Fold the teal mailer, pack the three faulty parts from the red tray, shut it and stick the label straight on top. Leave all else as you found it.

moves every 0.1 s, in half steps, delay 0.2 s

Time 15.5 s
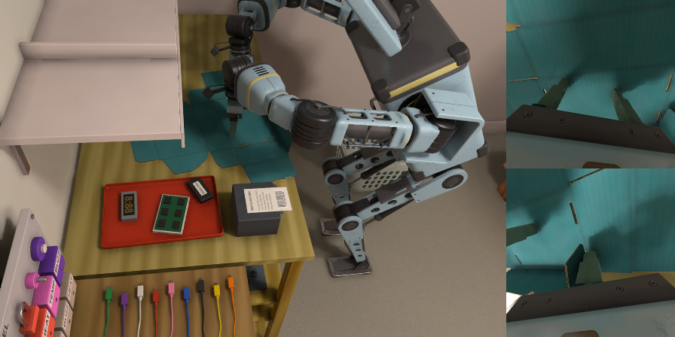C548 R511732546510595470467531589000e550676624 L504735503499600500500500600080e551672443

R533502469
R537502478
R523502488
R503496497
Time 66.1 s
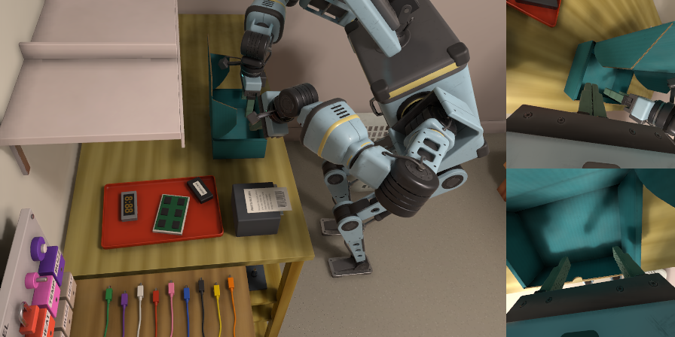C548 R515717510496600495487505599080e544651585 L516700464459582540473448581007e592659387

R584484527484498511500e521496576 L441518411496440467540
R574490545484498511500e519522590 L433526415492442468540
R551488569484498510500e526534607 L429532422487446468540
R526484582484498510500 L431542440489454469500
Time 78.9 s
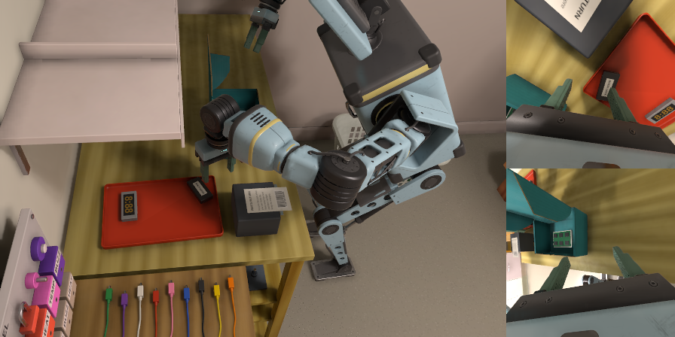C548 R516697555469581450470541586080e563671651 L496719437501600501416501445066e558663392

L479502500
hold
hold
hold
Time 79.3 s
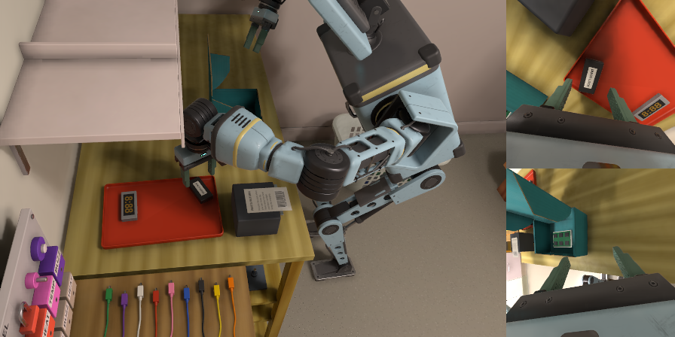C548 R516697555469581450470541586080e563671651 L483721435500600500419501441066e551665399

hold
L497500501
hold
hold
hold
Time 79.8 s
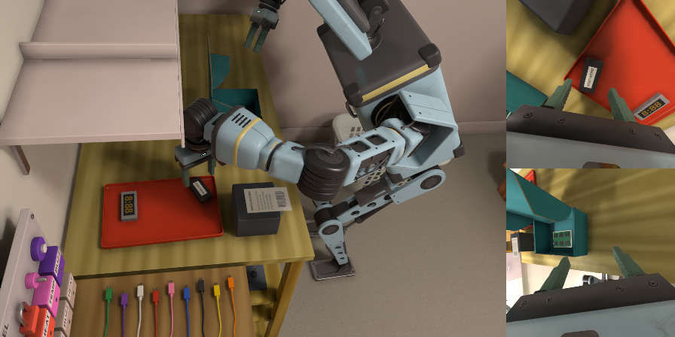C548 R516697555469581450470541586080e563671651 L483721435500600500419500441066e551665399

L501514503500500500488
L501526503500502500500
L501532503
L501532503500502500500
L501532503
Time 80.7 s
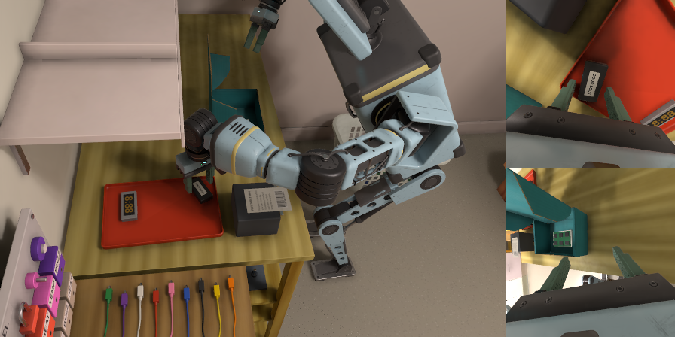C548 R516697555469581450470541586080e563671651 L483730436500600500418500442054e551670398

hold
hold
L500498500500500500475
hold
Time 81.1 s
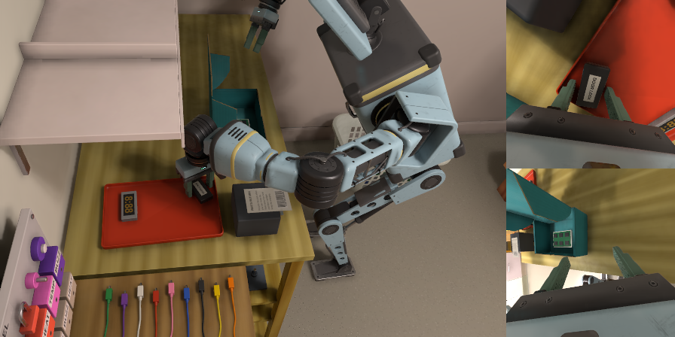C548 R516697555469581450470541586080e563671651 L483734436500600500418500442054e550672398

hold
hold
hold
hold
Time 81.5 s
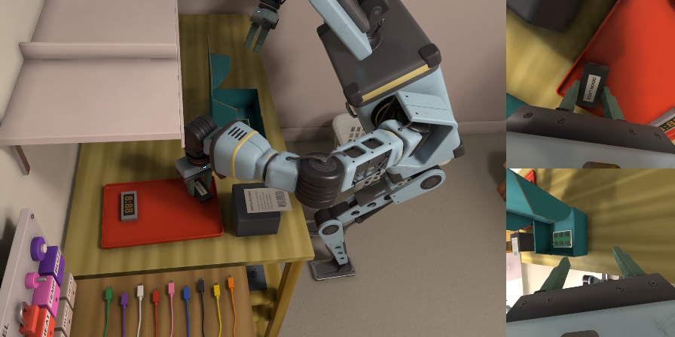C548 R516697555469581450470541586080e563671651 L483734436500600500418500442039e550672398

L500498500
L500486500
L500470500e502478501
L500452500
L500442500
L500460500
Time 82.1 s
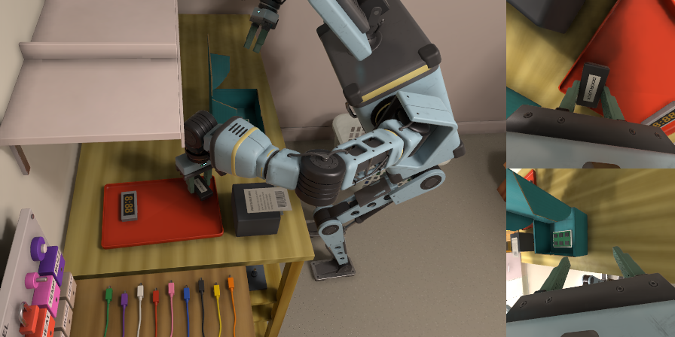C548 R516697555469581450470541586080e563672651 L483730436500600500418500442039e551670399

L500486500
hold
hold
L535490507500508500500
L573480515500514500500
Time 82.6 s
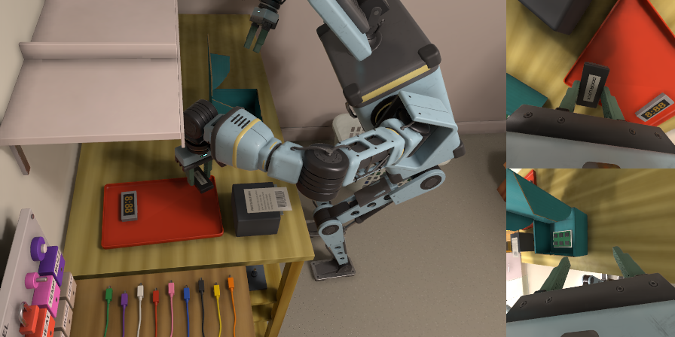C548 R516697555469581450470541586080e563672651 L483723436500600500418500442039e551666399

L591472519500518500500
L594472520500522500500
L597472525501522498500e548482463
L600470528501522498500e540480473
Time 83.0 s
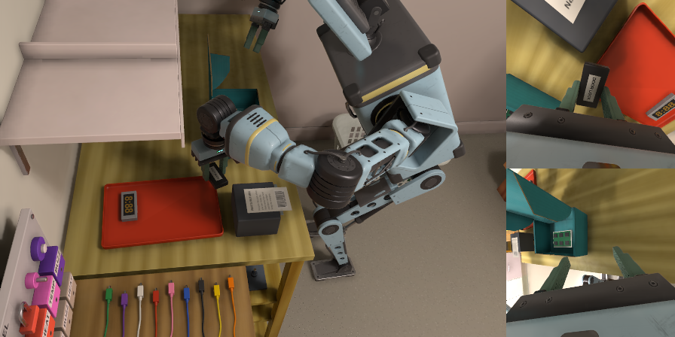C548 R516697555469581450470541586080e563672651 L496719438499600500414500450039e558664392

L604468530499522497500e537484476
L601466537501522498500e530482485
L593468551501522498500
L577472567499524497500
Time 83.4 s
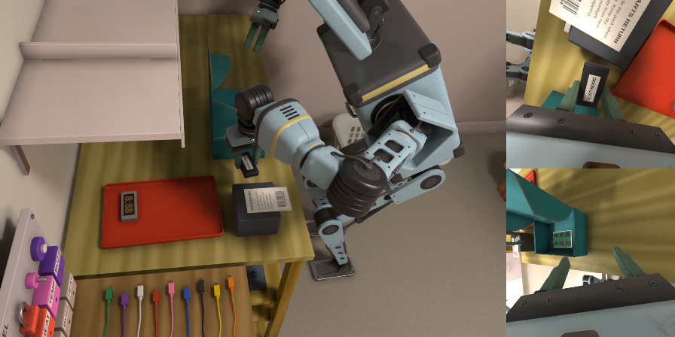C548 R516697555469581450470541586080e563671651 L517712444499600500406499465039e567661386

L544482590499524497500
L510492606501520498500e433470569
L488498614501512498500e426470585
L477500610e430476591
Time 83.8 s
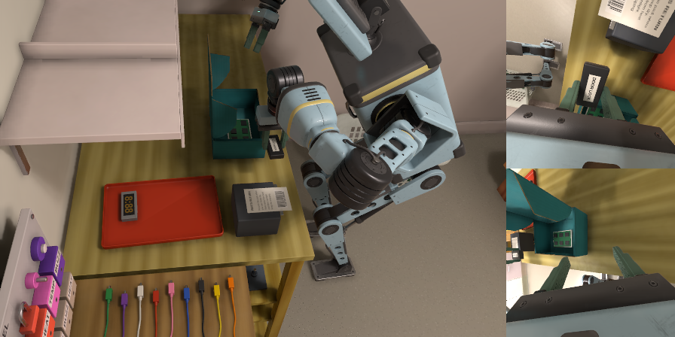C548 R516697555469581450470541586080e563672651 L532707459499600499402499482039e565655389

L459502600502502501500e437490589
L444504589e447496586
L435506578
L433514569
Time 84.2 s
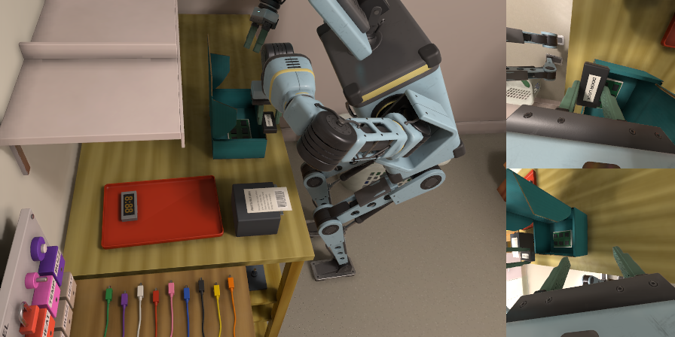C548 R516697555469581450470541586080e563671651 L529707480501600499401500488039e549651409

L452542545
L474568523
L489578507
L496572501
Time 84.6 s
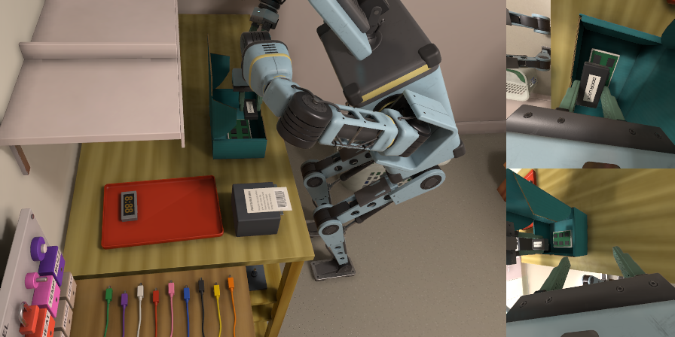C548 R516697556469581450470541586080e563671651 L515711497501600500401501488039e540653425

L498550499
L501530498
L501522498e499502504
L500520500500500500510e499500504
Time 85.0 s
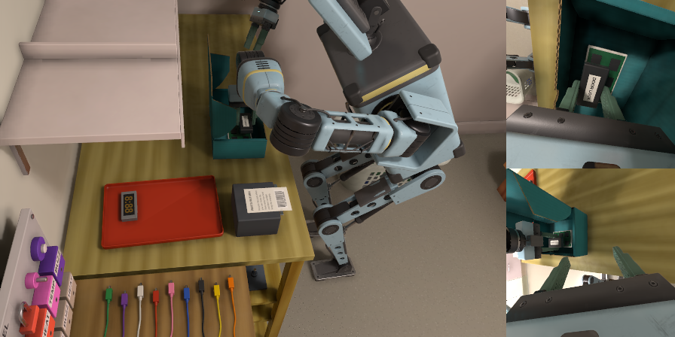C548 R516697555469581450470541586080e563672651 L513726498500600500401500488039e538661426

L500512500e498506499
hold
hold
L500500500
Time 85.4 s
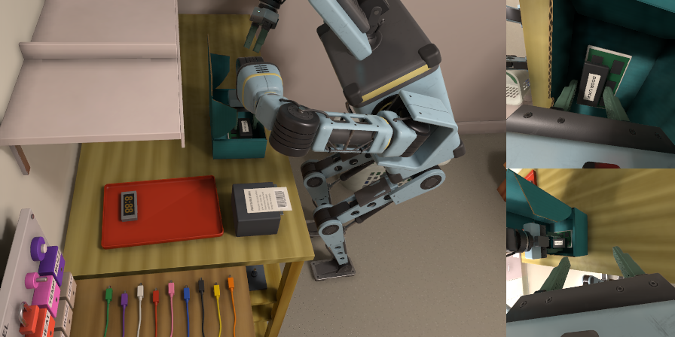C548 R516696555469581450470541586080e563671651 L513730498500600500401500488049e537662426

hold
hold
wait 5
L501466498
L504432495499500502500
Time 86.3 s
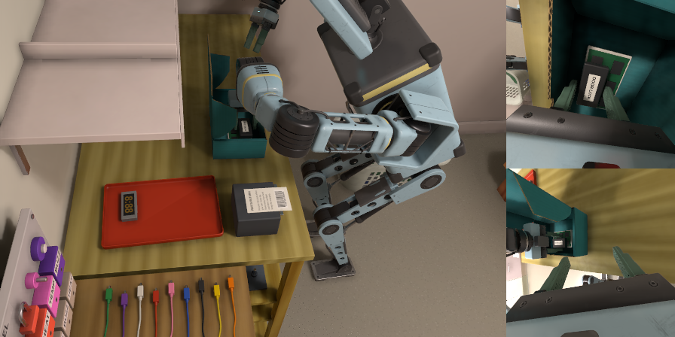C548 R516697555469581450470541586080e563671651 L513730498500600500401500488049e537662426

L517422480500504506500
L534434461501510509500
L546446443503512511500
L551456433501514511500e553472422
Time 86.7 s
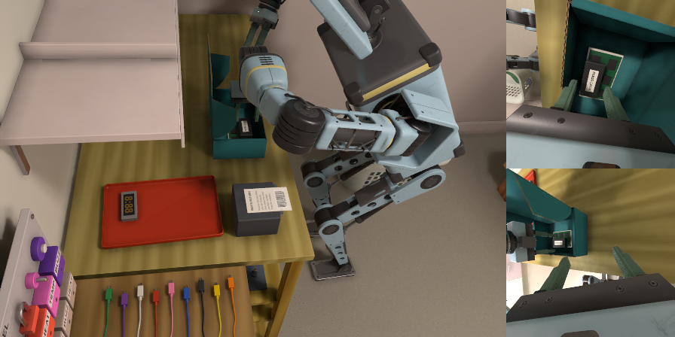C548 R516697555469581450470541586080e563671651 L515719496498600500401498489049e540657423

L553464422500514506500e560480419
L551468416499516504540
L534464410499520502540
L510462404500524500540
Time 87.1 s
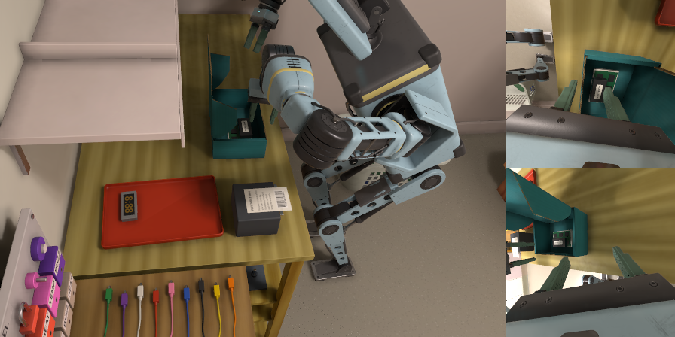C548 R516697555469581450470541586080e563672651 L525708482490600502400490499049e551651406

L490464402502534501540
L470470406501542503500e562526438
L442488414501542509500e545526458
L419508425499540515500
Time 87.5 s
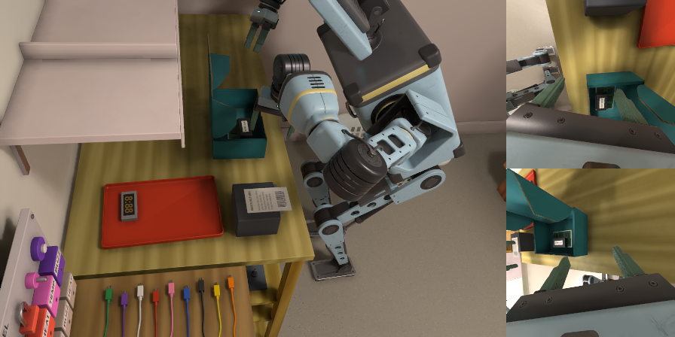C548 R516697555469581450470541586080e563672651 L529700461489599505402488518099e566655389

L407522432494540519500
L400526438487540521500
L397528449481538519500e478516510
L390528458477536520500e466508520
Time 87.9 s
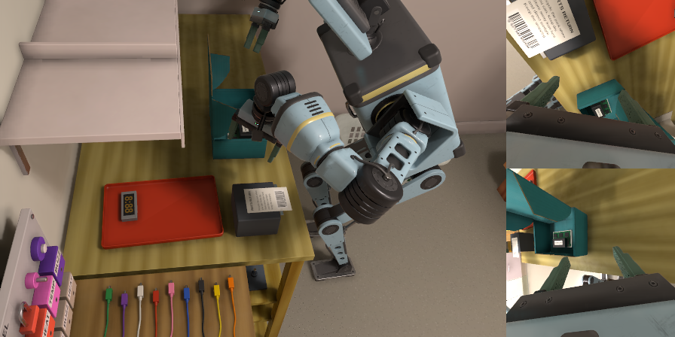C548 R516697555469581450470541586080e563672651 L516700446484598509412481544110e572662382

L388528468477534518500e457508528
L389532472476532515500e453508533
L391538473477530513500
L393538474479530512500
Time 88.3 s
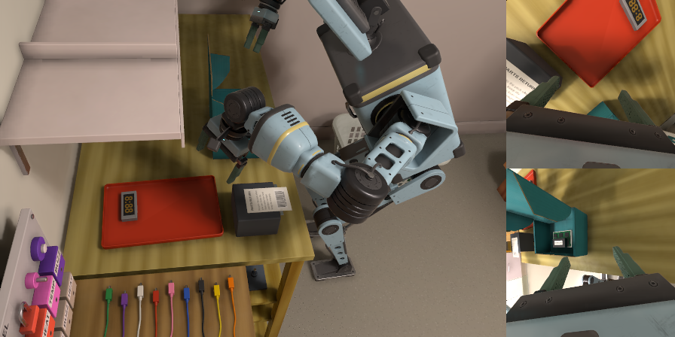C548 R516697555469581450470541586080e563672651 L490707434471596501433479572110e566664385

L397536473481532506500
L400532472484532505500
L404526473487532502500
L411520475488528498500
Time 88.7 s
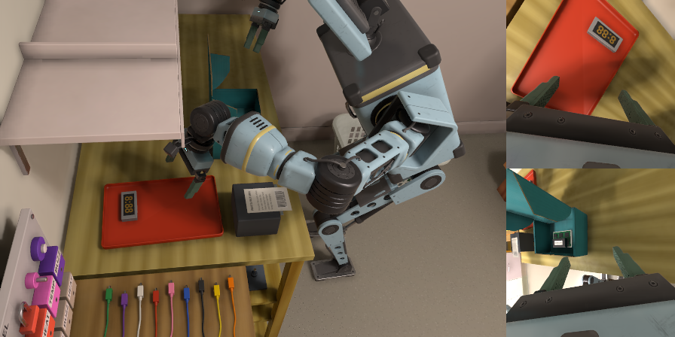C548 R516697555469581450470541586080e563672651 L468715427464593494453488588110e555668394

L426512480490522497500
L446508486492514498500
L456504488494510498500
L457502490495508496500
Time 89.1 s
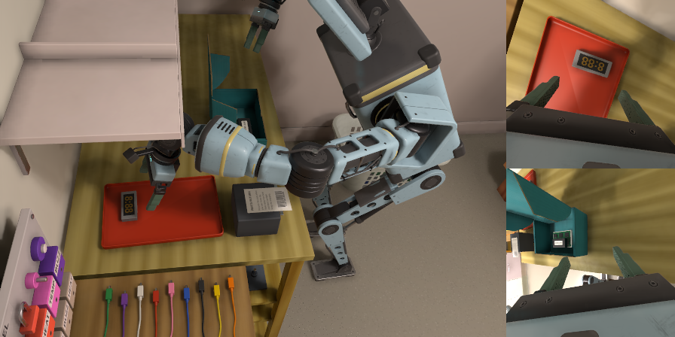C548 R516697555469581450470541586080e563672651 L450720421465593494472496596110e544672407

L470502495
L489502501498502499500
L498500499
hold
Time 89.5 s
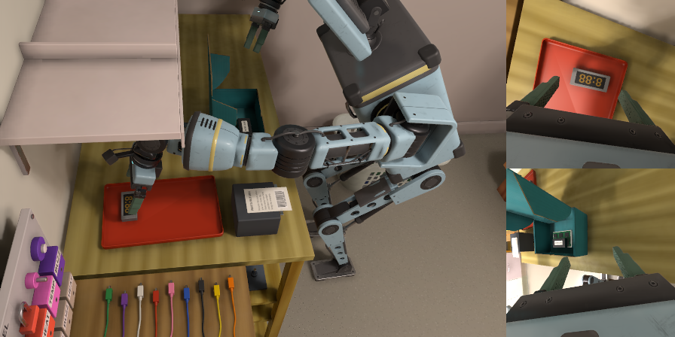C548 R516697555469581450470541586080e563672651 L442721419467594493478499597110e537674421

hold
L497510501
L496522499
L494530498
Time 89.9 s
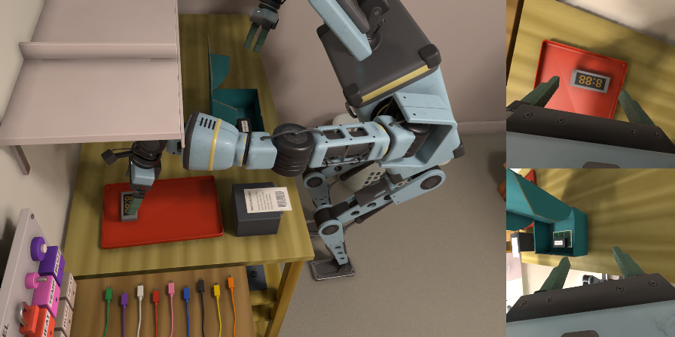C548 R516697555469581450470541586080e563672651 L441721418467594493478500598110e537674422

L492532498500502500500
L494530498
L497526501
L500526500
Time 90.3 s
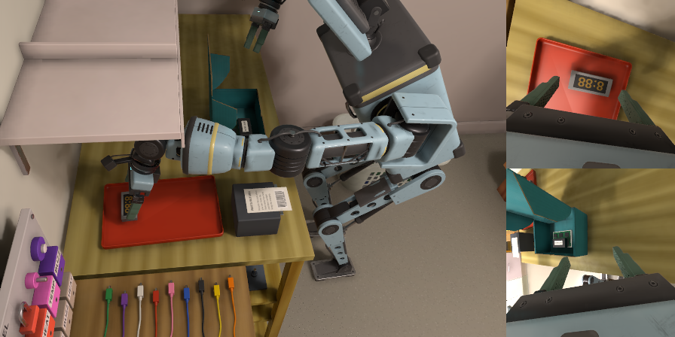C548 R516697555469581450470541586080e563672651 L440727418467594493479500598110e536677424

L500526500
L500516500
L500506500
hold
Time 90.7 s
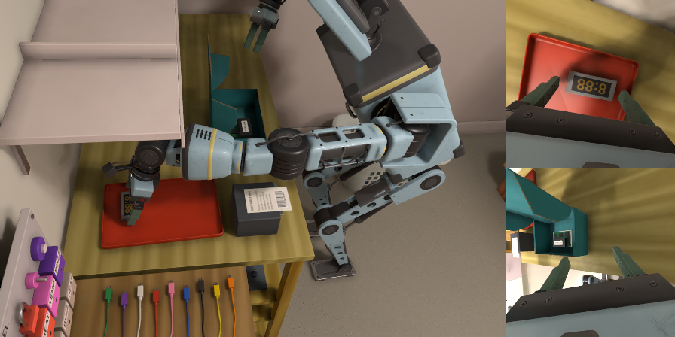C548 R516697555469581450470541586080e563672651 L440732418467594493479500598110e535680424

L500500500500500500469
hold
hold
hold
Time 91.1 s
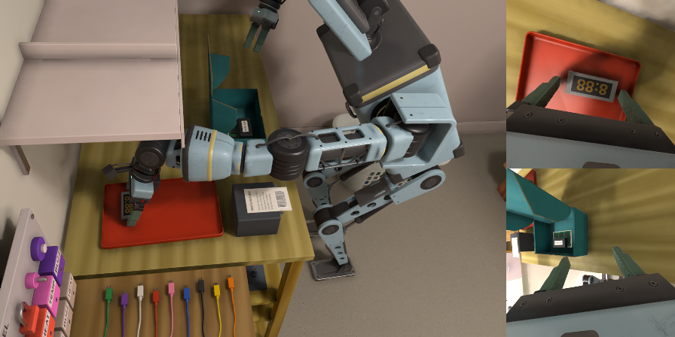C548 R516697555469581450470541586080e563672651 L440733418467594493479500598101e535680424

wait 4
L500498500
L500486500
L500470500
L502450501
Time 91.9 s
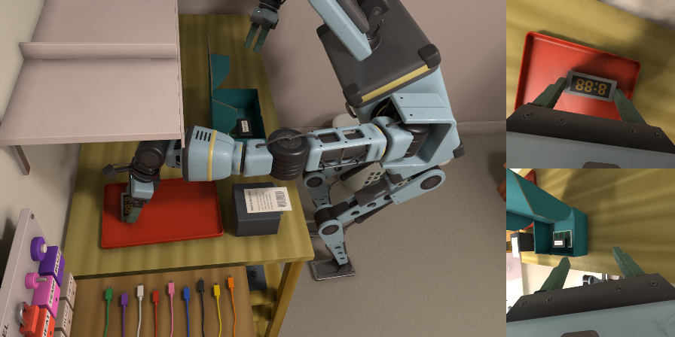C548 R516697555469581450470541586080e563672651 L440733418467594493479500598089e535680424

L500444500
L500466500
hold
hold
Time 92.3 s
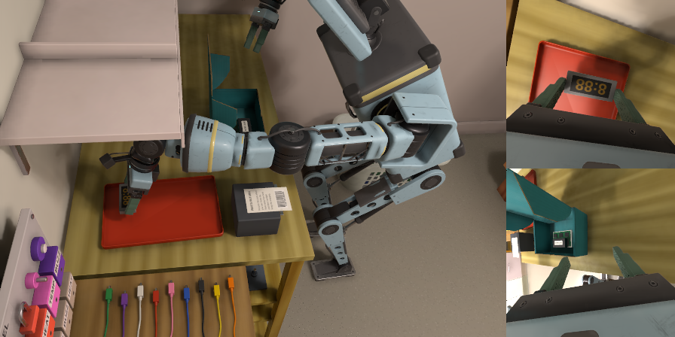C548 R516697555469581450470541586080e563672651 L440723418467594493479500598089e535676425

hold
L515500505506500502500
L530502510511500504500
L539502510513500504500
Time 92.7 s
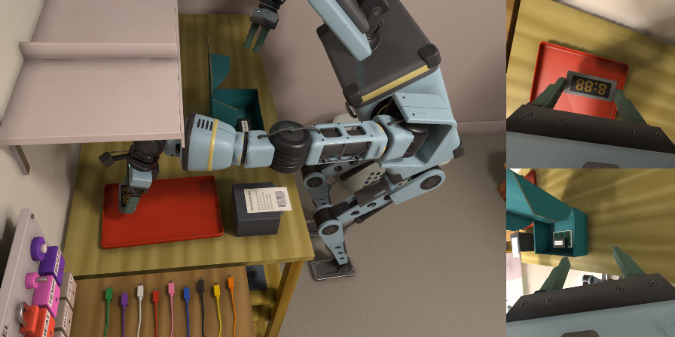C548 R516697555469581450470541586080e563672651 L440723418467594493479499598089e535675425

L539502515513500504500
L552498521513500504500e548494425
L566494524515502505500e558494420
L579488523511504504500e560494425
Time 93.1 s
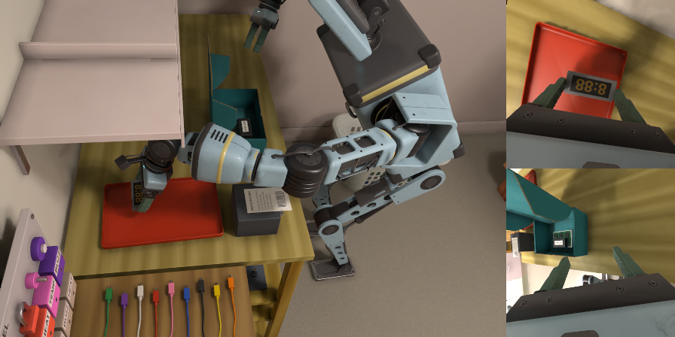C548 R516697555469581450470541586080e563672651 L448723421463593501479490597089e543675408

L585484523506504502500e558488437
L587476528498506499500
L587468530497508497500
L590474534496508492500
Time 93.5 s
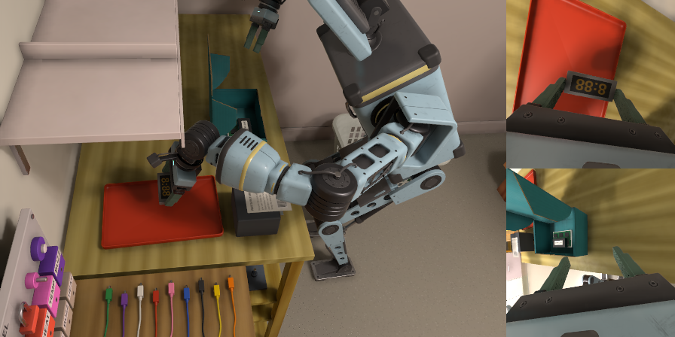C548 R516696555469581450470541586080e563672651 L465720426460591508481483597089e556673392

L591472536499508491500
L592474540503508490500
L593476543508508490500
L592476547511508491500e537490478
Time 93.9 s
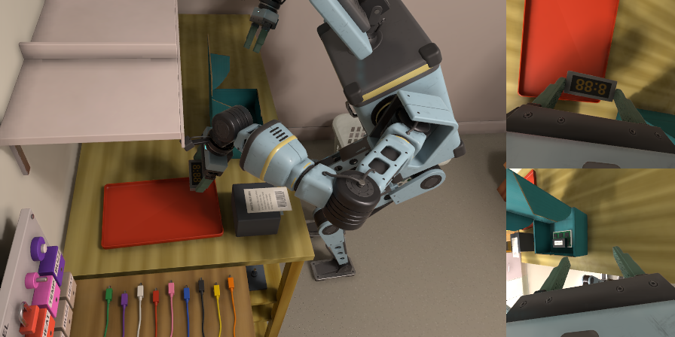C548 R516697555469581450470541586080e563671651 L485714434464593509486486598089e565670384

L590476553515508494500e536490480
L581472560511508497500e526492485
L573466566508508502500e511484497
L562464573499508508500
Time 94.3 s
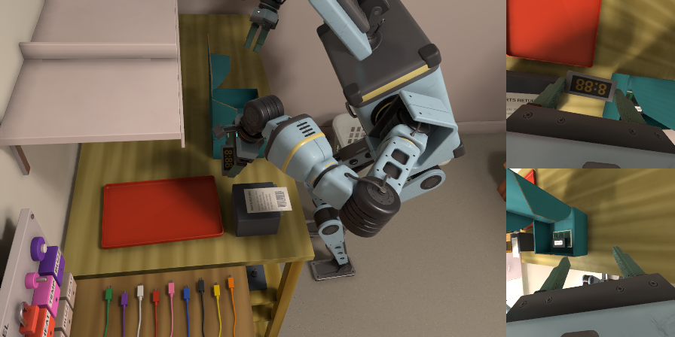C548 R516697555469581450470541586080e563672651 L505709445469593518491478597089e573668380

L551462576490510511500
L537476581482506511500
L522494587478502510500
L509510589482496505500e420452585
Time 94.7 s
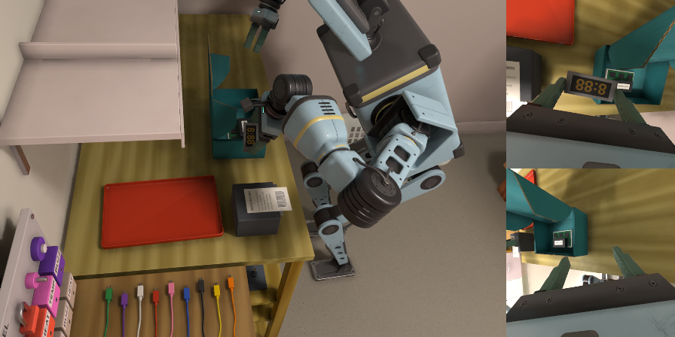C548 R516697555469581450470541586080e563672651 L518701461464592517498481598089e572663381

L500522590489492496500e422464592
L480528580494490492500e431482589
L458528570499490489500
L444526562501492492500
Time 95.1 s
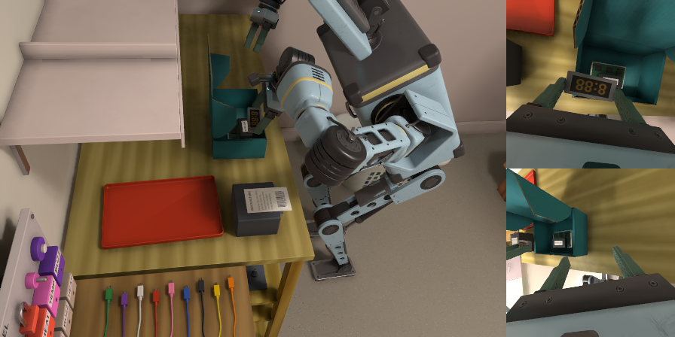C548 R516697555469581450470541586080e563672651 L519704480463593505495493600089e555653399

L438526554499494497500
L445536539494496500500
L457554524489498503500
L474568510
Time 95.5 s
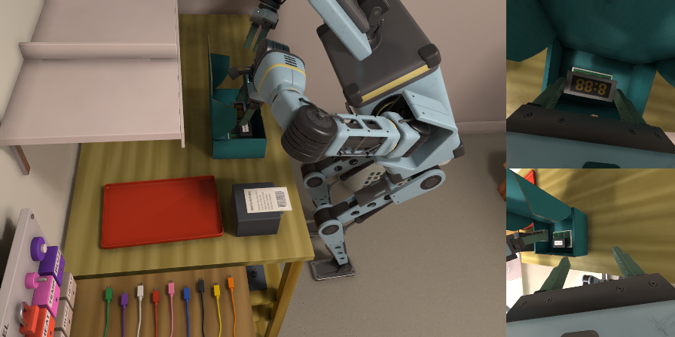C548 R516697555469581450470541586080e563672651 L507710493468595501489495599089e544655416

L491570503497500503500
L499556497
L501534498e497508501
L501520498e499502504
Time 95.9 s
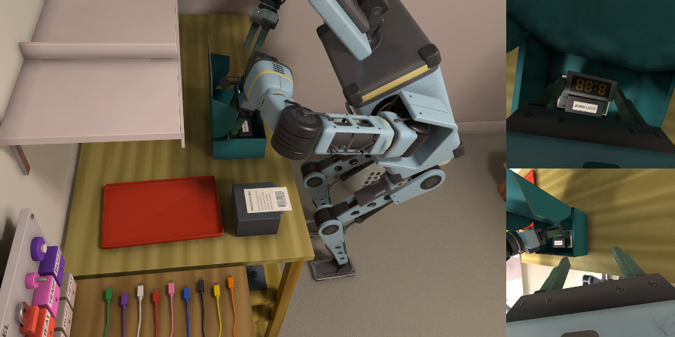C548 R516697555469581450470541586080e563672651 L502724495466594496488500599089e538661423

L502516501500500500510
L500514500
hold
hold
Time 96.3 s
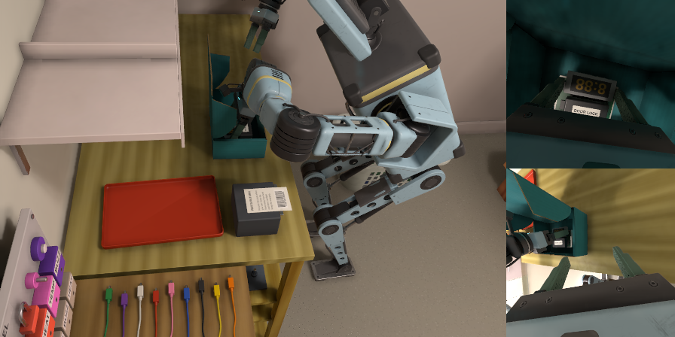C548 R516697555469581450470541586080e563672651 L503729495466594496488500599099e538663423

hold
hold
R497508495503500497530 L510468501
R495514490506502494500 L518434502
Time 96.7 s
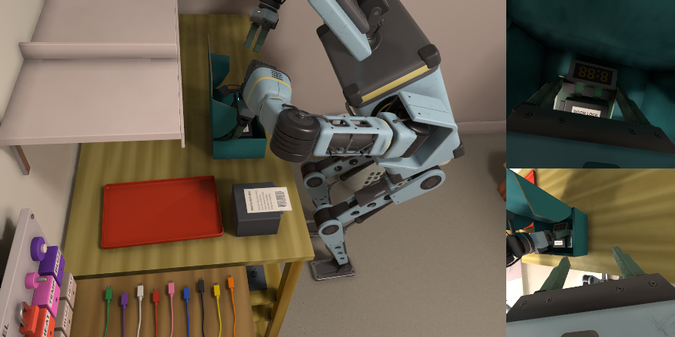C548 R516697555469581450470541586080e563672651 L502729495466594496488500599099e538664423

R495516488506502494500 L523420501
R496518486506502494500 L523418499
R494520485508502494500 L523414493504502499500
R494520485508502494500 L523412482511502499511
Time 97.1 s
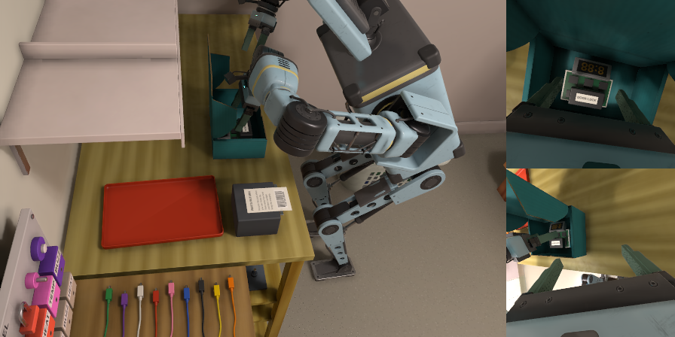C548 R515699554471583453472539588109e559671649 L506718495466594496488500599099e540658423

R494520485509502492500 L522412471513504500500e538466449
R494520485507504492500 L522414465513506500500
R494520485506504494500 L523412461515506501500
R494522485506502494500 L519412460515504499500
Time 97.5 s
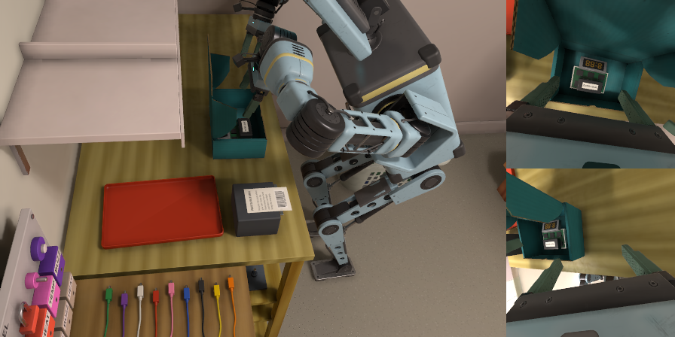C548 R514704550475588460476535591110e552669645 L511696491466594504490492599110e546650415

R492520485508502494500 L506414462515504499500
R492520485508502494500 L488416465515504501500e531490468
R494520485506502494500 L461426471515506501500e518494483
R494520487506502494500 L438436476515506501500e503500497
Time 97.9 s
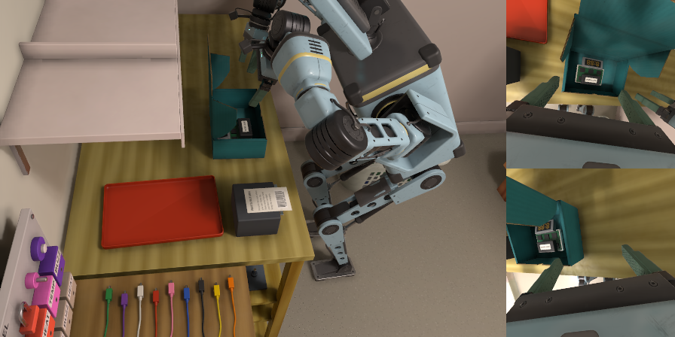C548 R512708547479591465479531593110e546668641 L514677482466593516494481598110e555647404

R494518487506502494500 L428450481515504501500
R494518485507502492500 L425458484515504501500
R496518486509502492500 L425478486
R495516488508502494500 L428498487504500501500
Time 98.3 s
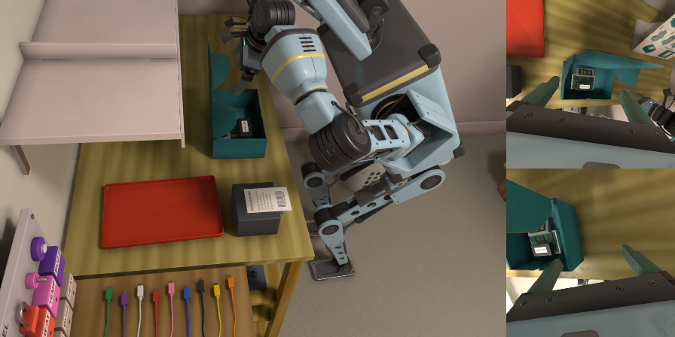C548 R511713544483594470482527595110e541667636 L501664477467590528498470595110e556647402

L456504494
L484502499
R502500501 L500500500499500502500
hold
